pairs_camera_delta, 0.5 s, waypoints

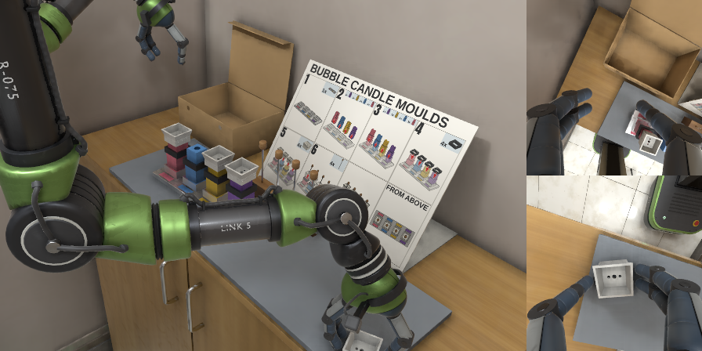R 152 257 792, -3 84 54, -90 -26 36, 58, tips 0 -38 145, 12 37 147, -12 37 146. L -231 -287 1249, 10 69 71, 88 27 -38, 62, tips 0 40 145, 12 -39 147, -12 -39 146. Base. Camera 678, 3 -84 -54

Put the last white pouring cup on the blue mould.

R: position x=+0 y=+7 z=+4 rotation rx=+0.2 ry=-0.1 rz=+0.5 grip=-1 thumb thumb_x=+0 thumb_y=+3 thumb_z=+0 index index_x=+0 index_y=-3 index_z=+0 middle middle_x=+0 middle_y=-3 middle_z=+0 | L: position x=+0 y=+0 z=+0 rotation rx=-0.4 ry=+0.2 rz=+0.4 grip=+1 thumb thumb_x=+0 thumb_y=+0 thumb_z=+0 index index_x=+0 index_y=+0 index_z=+0 middle middle_x=+0 middle_y=+0 middle_z=+0 | base forward=+0 left=+0 turn_left=+0.0
